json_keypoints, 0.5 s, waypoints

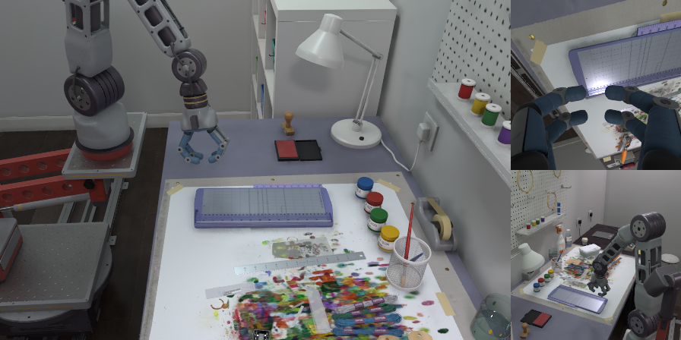R 631 -241 134, 12 -29 -95, 97 -17 17, 22, tips 18 -19 131, 18 19 130, -18 19 130, -18 -19 130. Base. Camera 677 -1245 853, 7 80 -60, 100 -7 2
{"arm": {"points": [616.2, -206.8, 247.8, 610.3, -238.0, 130.1, 651.3, -245.0, 137.5], "thumb": [18.4, -19.1, 130.7], "index": [18.4, 19.2, 130.2], "middle": [-18.4, 19.2, 130.2], "ring": [-18.4, -19.3, 130.4]}, "base": [0.0, 0.0, 0.000]}

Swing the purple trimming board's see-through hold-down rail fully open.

{"arm": {"points": [601.0, -268.5, 188.8, 577.8, -312.4, 77.4, 620.6, -314.1, 77.4], "thumb": [18.4, -19.5, 130.2], "index": [18.4, 19.4, 130.3], "middle": [-18.4, 19.4, 130.3], "ring": [-18.4, -19.4, 129.8]}, "base": [0.0, -0.2, 0.000]}
